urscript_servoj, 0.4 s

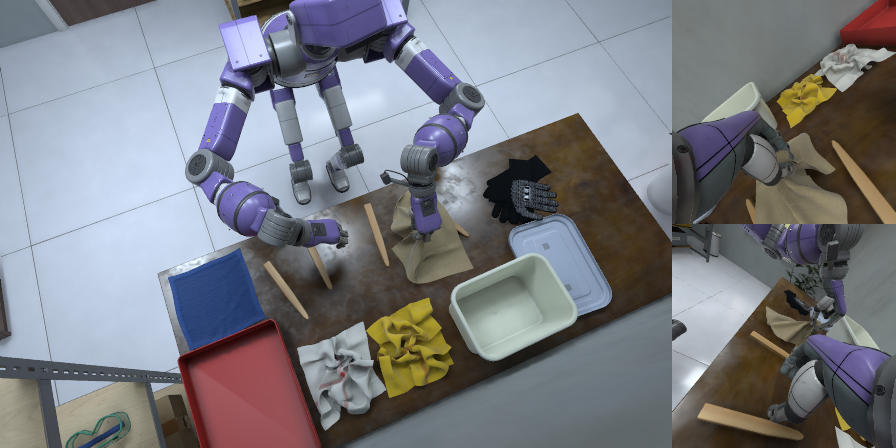R joints 111 39 -55 78 101 -88 -48, 584 -146 108, 0 0 -100, 9 100 0, 50, tips 15 14 124, 21 79 125, 4 79 125, -12 80 122. L joints 114 29 -61 92 49 -91 52, 643 92 114, -1 0 -100, -100 0 1, 0, tips 16 -42 122, 23 -56 125, 6 -54 124, -10 -43 56. Torso joints 264. Base. Camera 943 -234 1200, -33 11 -94, 33 94 0
servoj([1.9453, 0.6843, -0.9564, 1.3692, 1.7626, -1.5351, -0.8292]) # right
rq_move(123) # right
set_thumb([0.015, 0.014, 0.124]) # right
set_index([0.021, 0.079, 0.125]) # right
set_middle([0.004, 0.079, 0.125]) # right
set_ring([-0.012, 0.080, 0.122]) # right
servoj([1.9866, 0.5035, -1.0689, 1.6113, 0.8501, -1.5938, 0.9035]) # left
rq_move(255) # left
set_thumb([0.016, -0.042, 0.122]) # left
set_index([0.023, -0.056, 0.125]) # left
set_middle([0.006, -0.054, 0.124]) # left
set_ring([-0.010, -0.043, 0.056]) # left
set_torso([0.264])
set_base([0.000, 0.000, 0.0000])

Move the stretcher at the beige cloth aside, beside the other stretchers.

servoj([1.9193, 0.6486, -0.9717, 1.3927, 1.7253, -1.4862, -0.7829]) # right
rq_move(122) # right
set_thumb([0.015, 0.014, 0.125]) # right
servoj([1.9902, 0.5804, -1.0625, 1.6028, 0.8907, -1.5532, 0.8422]) # left
rq_move(254) # left
set_thumb([0.017, -0.050, 0.119]) # left
set_index([0.022, -0.050, 0.123]) # left
set_middle([0.006, -0.052, 0.122]) # left
